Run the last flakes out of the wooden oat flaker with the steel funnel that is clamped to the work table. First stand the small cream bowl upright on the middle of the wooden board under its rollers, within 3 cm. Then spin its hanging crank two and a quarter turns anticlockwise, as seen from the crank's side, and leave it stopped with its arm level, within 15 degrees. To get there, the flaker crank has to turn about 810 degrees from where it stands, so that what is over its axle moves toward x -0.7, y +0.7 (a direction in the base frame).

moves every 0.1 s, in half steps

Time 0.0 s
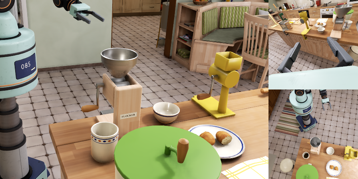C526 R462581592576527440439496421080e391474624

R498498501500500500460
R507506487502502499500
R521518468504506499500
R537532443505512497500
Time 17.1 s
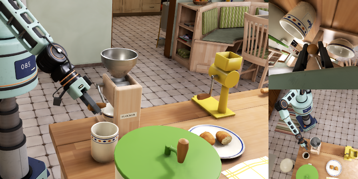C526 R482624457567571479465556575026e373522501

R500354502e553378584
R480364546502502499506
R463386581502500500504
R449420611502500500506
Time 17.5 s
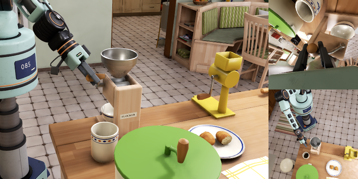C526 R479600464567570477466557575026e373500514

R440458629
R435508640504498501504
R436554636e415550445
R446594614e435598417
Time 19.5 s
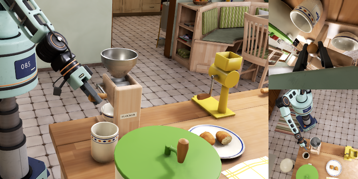C526 R482617456568570478465556575025e377513506

R497498503
hold
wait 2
R497500503502500500525
hold
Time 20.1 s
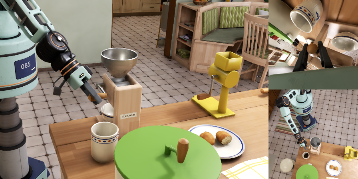C526 R482617456568571479465556575025e377512506

hold
hold
R495502503
hold
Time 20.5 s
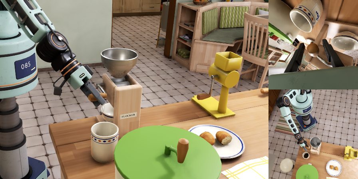C526 R483617457568571479465556575050e378512507

R486490505
R468472510
R450450516
R437434519e461448523
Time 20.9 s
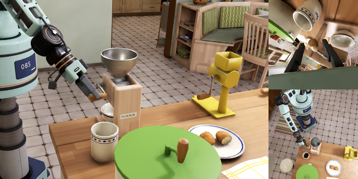C526 R477611458567571479465556575050e374508508

R437428521e463442530
R439426519e470440538
R446430519e483440543
R452438517
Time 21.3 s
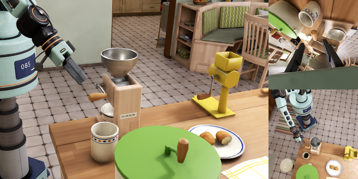C526 R467598461567571479465556575050e364496515

R464454511
R480474507
hold
hold
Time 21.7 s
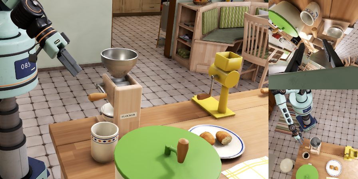C526 R464594463567571479465556575050e362490519

hold
hold
hold
hold
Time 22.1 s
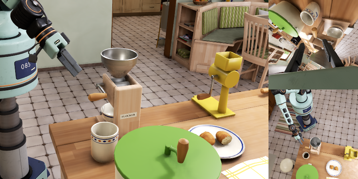C526 R464594462567571479465556575050e362490519

hold
hold
hold
hold
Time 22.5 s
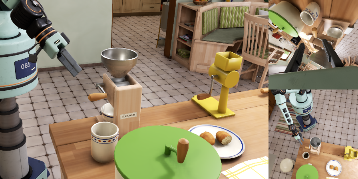C526 R464594462567571479465556575050e362490519

done
